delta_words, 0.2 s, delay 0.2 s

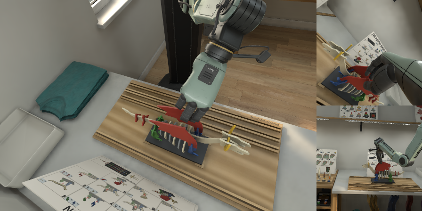R 39 420 242, -30 95 7, -45 -8 -89, 16, tips 19 39 148, 30 74 150, 8 73 149, -13 49 77. Base. Camera 656, -12 84 53, 99 14 0

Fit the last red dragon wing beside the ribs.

R left 1 up 68 tipaway 0 open 26t501486500i500514500m500515501r500500503 B500500500
